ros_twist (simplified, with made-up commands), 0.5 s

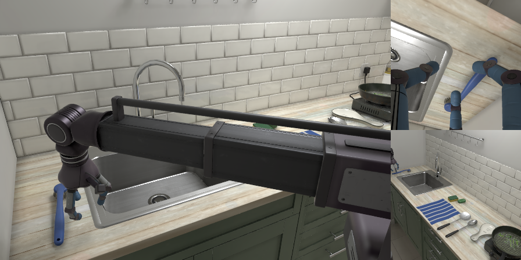R 107 827 989, 14 11 -98, -61 79 0, 58, tips 0 -37 147, 32 18 147, -32 18 147. Camera -398 361 1483, 87 28 -41, 31 -95 0

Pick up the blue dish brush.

twist: {linear: {x: -0.041, y: 0.050, z: 0.002}, angular: {x: 0.02, y: -0.01, z: 0.04}}
gripper: {position: 0.058}
thumb: {thumb_x: 0.000, thumb_y: 0.000, thumb_z: 0.000}
index: {index_x: 0.000, index_y: 0.000, index_z: 0.000}
middle: {middle_x: 0.000, middle_y: 0.000, middle_z: 0.000}
